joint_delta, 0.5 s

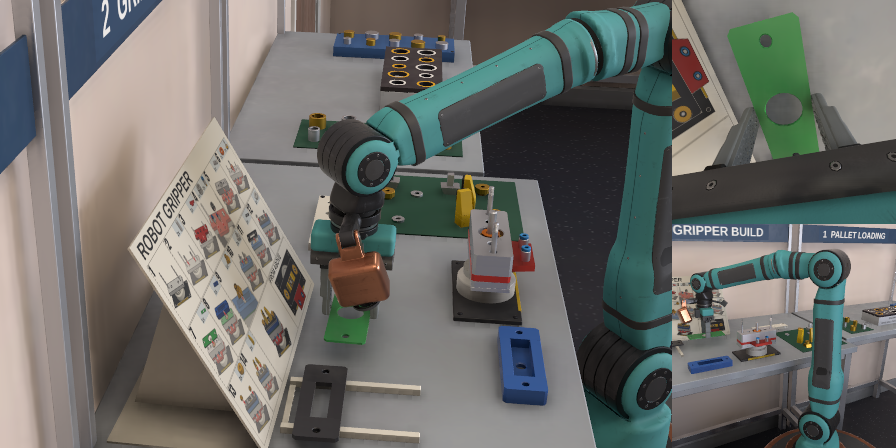R joints -23 -3 109 0 74 -55, 570 220 48, 0 0 -100, -98 20 0, 55. Camera 729 1506 798, -9 -90 -43, -100 9 3

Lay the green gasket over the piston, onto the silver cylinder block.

R510401482500617480490
